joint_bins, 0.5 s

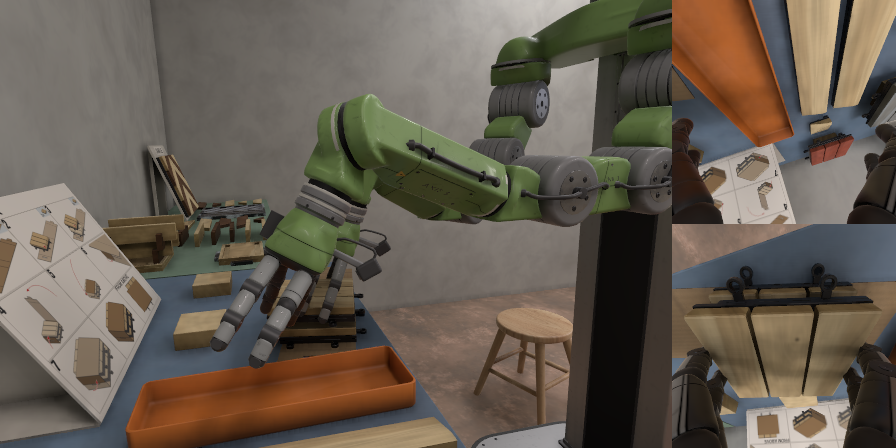R joints -31 41 10 65 121 123 87, 652 67 857, 37 -9 -92, 23 97 0, 126, tips 18 -77 144, 18 79 143, -18 77 145, -18 -76 146. L joints 10 31 46 36 150 98 33, 756 324 914, 51 10 -86, 22 94 24, 126, tips 18 98 129, 18 -99 131, -18 -99 131, -18 98 131. Torso joints 607. Base. Camera 749 767 1125, -19 -96 -19, -98 20 -4

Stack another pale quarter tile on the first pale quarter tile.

127 128 124 126 132 121 136 255 128 115 123 128 146 121 128 157 120 128 97 121 128 128 128 128 128 128 128 254 128 128 128 128 128 128 128 128 128 128 128 128 128 128 128 128
